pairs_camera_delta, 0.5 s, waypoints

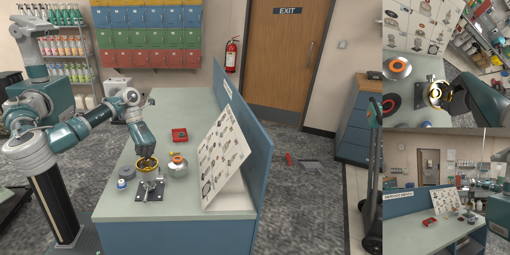R -180 106 818, -22 84 50, 75 47 -45, 2, tips 16 34 125, 16 59 126, 6 43 73, -10 41 65, -22 40 59. Base. Camera 648, -1 -89 -46

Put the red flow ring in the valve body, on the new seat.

position x=-2 y=-9 z=+10 rotation rx=-0.2 ry=+0.4 rz=-0.7 grip=+1 thumb thumb_x=+0 thumb_y=+0 thumb_z=+0 index index_x=+0 index_y=-1 index_z=+0 middle middle_x=+0 middle_y=+0 middle_z=+2 ring ring_x=+0 ring_y=-1 ring_z=+1 little little_x=+0 little_y=-1 little_z=+0 | base forward=+0 left=+0 turn_left=+0.0
